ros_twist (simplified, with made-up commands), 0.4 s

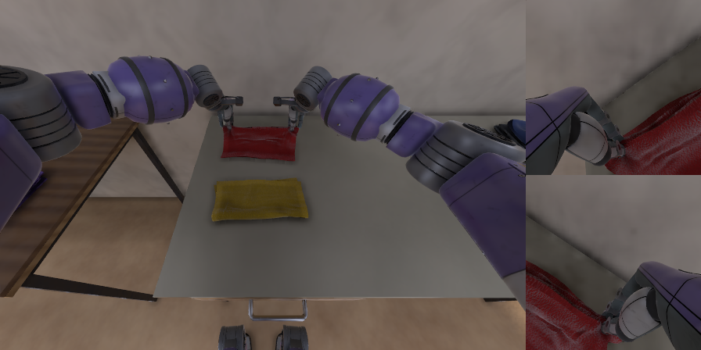R 703 -104 881, 6 0 -100, 100 -3 6, 0, tips 16 38 125, 22 51 126, 8 51 126, -12 47 122. L 709 123 881, 6 0 -100, -100 3 -6, 0, tips 17 -40 125, 22 -53 126, 7 -49 125, -13 -47 121. Base. Head 0 52. Camera 174 0 1264, 62 0 -78, 0 -100 0

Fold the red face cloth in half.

right_twist: {linear: {x: -0.044, y: 0.000, z: 0.073}, angular: {x: 0.00, y: -0.16, z: 0.02}}
right_gripper: {position: 0.000}
right_thumb: {thumb_x: 0.000, thumb_y: 0.000, thumb_z: 0.000}
right_index: {index_x: 0.000, index_y: 0.000, index_z: 0.000}
right_middle: {middle_x: 0.000, middle_y: 0.000, middle_z: 0.000}
right_ring: {ring_x: 0.000, ring_y: 0.000, ring_z: 0.000}
left_twist: {linear: {x: -0.046, y: 0.000, z: 0.075}, angular: {x: -0.01, y: -0.15, z: 0.02}}
left_gripper: {position: 0.000}
left_thumb: {thumb_x: 0.000, thumb_y: 0.000, thumb_z: 0.000}
left_index: {index_x: 0.000, index_y: 0.000, index_z: 0.000}
left_middle: {middle_x: 0.000, middle_y: 0.000, middle_z: 0.000}
left_ring: {ring_x: 0.000, ring_y: 0.000, ring_z: 0.000}
cmd_vel: {linear: {x: 0.000, y: 0.000}, angular: {z: 0.000}}
head: {pan: 0.00, tilt: 0.00}
